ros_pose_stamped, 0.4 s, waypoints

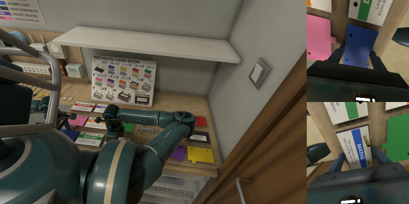R 342 -101 26, 0 -1 -100, 100 -2 0, 84. L 352 184 26, 0 0 -100, -100 3 0, 76. Base. Camera -96 -286 700, 76 3 -65, 9 -99 6
right_pose: {position: {x: 0.3423, y: -0.1007, z: 0.0264}, orientation: {x: 0.715, y: 0.699, z: -0.004, w: 0.002}}
right_gripper: {position: 0.0842}
left_pose: {position: {x: 0.3520, y: 0.1836, z: 0.0264}, orientation: {x: 0.696, y: -0.718, z: 0.000, w: 0.001}}
left_gripper: {position: 0.0758}
base: {forward: 0.0000, left: 0.0000, turn_left: 0.000}

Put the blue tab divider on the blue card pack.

right_pose: {position: {x: 0.3421, y: -0.1005, z: 0.0383}, orientation: {x: 0.715, y: 0.699, z: -0.004, w: 0.002}}
right_gripper: {position: 0.0882}
left_pose: {position: {x: 0.3517, y: 0.1836, z: 0.0265}, orientation: {x: 0.696, y: -0.718, z: 0.000, w: 0.001}}
left_gripper: {position: 0.0694}
base: {forward: -0.0002, left: -0.0002, turn_left: 0.000}
